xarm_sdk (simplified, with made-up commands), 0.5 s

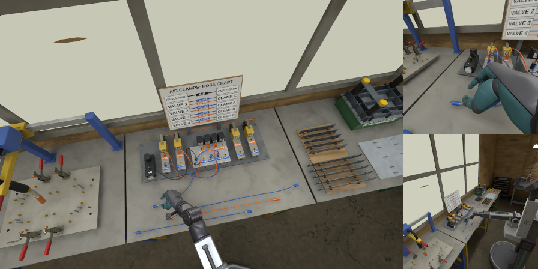R 708 288 110, 0 66 -75, 100 -1 0, 5, tips 15 30 122, 16 65 123, 6 36 87, -8 31 78, -18 32 70. Base. Camera 493 103 1165, 47 -7 -88, -19 -98 -2
arm.set_servo_cartesian([708.1, 287.6, 110.0, -179.8, -41.7, 89.6])
arm.set_gripper_position(49)
arm.move_thumb(15.0, 30.3, 121.7)
arm.move_index(15.6, 65.3, 122.6)
arm.move_middle(6.0, 36.1, 86.7)
arm.move_ring(-8.3, 31.0, 78.1)
arm.move_little(-18.1, 32.4, 70.1)
base.move(0.0, 0.0, 0.0)

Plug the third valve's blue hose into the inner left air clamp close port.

arm.set_servo_cartesian([696.9, 318.6, 54.6, -180.0, -43.3, 93.5])
arm.set_gripper_position(52)
arm.move_thumb(15.2, 30.5, 121.7)
arm.move_index(15.4, 66.0, 122.6)
arm.move_middle(5.9, 36.4, 86.5)
arm.move_ring(-8.3, 30.7, 77.1)
arm.move_little(-17.7, 32.4, 70.0)
base.move(0.1, 0.0, 0.0)
